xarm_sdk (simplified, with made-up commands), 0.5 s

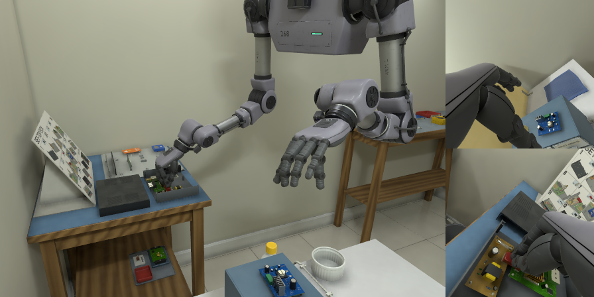R 411 -307 36, 4 0 -100, 97 -24 4, 0, tips 14 41 124, 20 48 125, 5 45 123, -12 43 56, -28 40 51. L 441 313 294, 35 14 -93, -94 10 -34, 96, tips 15 12 123, 26 -105 124, 5 -106 125, -16 -106 122, -40 -102 103. Base. Camera 915 654 566, -59 -73 -34, -78 62 1
right.set_servo_cartesian([411.0, -306.8, 35.9, 177.6, -0.6, 76.2])
right.set_gripper_position(0)
right.move_thumb(14.1, 41.2, 124.1)
right.move_index(20.4, 47.6, 124.6)
right.move_middle(5.0, 44.9, 122.6)
right.move_ring(-11.7, 42.5, 55.9)
right.move_little(-27.6, 39.7, 51.3)
left.set_servo_cartesian([440.6, 312.7, 293.6, -159.9, 9.6, -92.6])
left.set_gripper_position(850)
left.move_thumb(15.0, 12.0, 123.1)
left.move_index(25.9, -105.5, 124.4)
left.move_middle(5.0, -106.2, 125.3)
left.move_ring(-16.1, -106.3, 121.7)
left.move_little(-39.7, -102.0, 103.2)
base.move(0.0, 0.0, 0.0)

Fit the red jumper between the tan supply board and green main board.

right.set_servo_cartesian([410.5, -306.9, 40.3, 180.1, 0.2, 76.1])
right.set_gripper_position(2)
right.move_thumb(18.2, 64.9, 112.0)
right.move_index(19.5, 37.4, 119.9)
right.move_middle(5.0, 41.0, 118.6)
right.move_ring(-11.8, 42.1, 57.7)
right.move_little(-27.8, 39.2, 52.7)
left.set_servo_cartesian([446.2, 301.8, 287.9, -161.4, 11.6, -103.1])
left.move_index(25.9, -105.4, 124.4)
base.move(0.0, -0.2, 0.0)
